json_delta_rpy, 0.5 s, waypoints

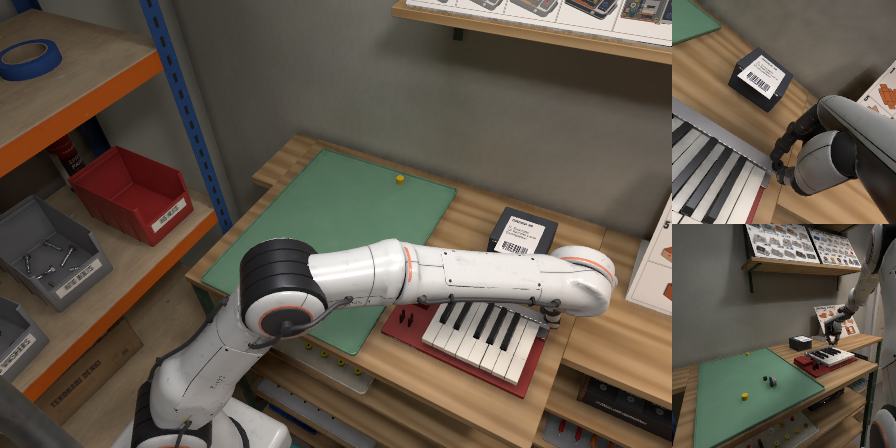R 565 -487 950, -2 -1 -100, 100 -7 -2, 0, tips 10 54 176, 33 77 179, 9 63 99, -14 58 88, -31 58 79. Base. Camera -86 -450 1801, 58 38 -71, 47 -88 -9

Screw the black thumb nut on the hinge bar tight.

{"arm": {"position": {"x": -0.1, "y": -0.1, "z": -0.5}, "thumb": {"thumb_x": 15.5, "thumb_y": 7.1, "thumb_z": -3.7}, "index": {"index_x": -8.4, "index_y": -6.5, "index_z": -3.7}, "middle": {"middle_x": 0.0, "middle_y": -0.1, "middle_z": -0.5}, "ring": {"ring_x": -0.1, "ring_y": -0.1, "ring_z": 0.1}, "little": {"little_x": 0.4, "little_y": 0.1, "little_z": 0.0}}, "base": {"forward": -0.1, "left": -0.1, "turn_left": 0.0}}
